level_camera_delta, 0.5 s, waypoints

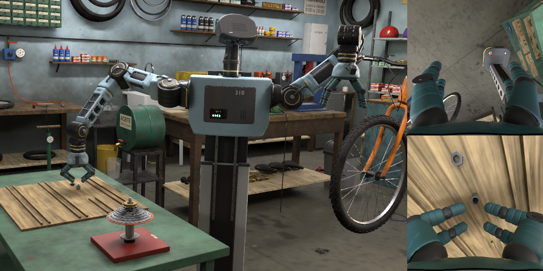R -493 554 1892, 0 100 0, 98 0 20, 26, tips 18 -21 109, 19 21 109, -19 21 109, -19 -21 109. L 470 151 1582, 0 100 0, -100 0 3, 112, tips 19 66 131, 19 -66 131, -19 -66 131, -19 66 131. Base. Camera 595, 1 17 98, 100 -4 0

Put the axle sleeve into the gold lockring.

R500530500500502500501t500500500i500500500m500500500r500500500 L500500500 B500500500
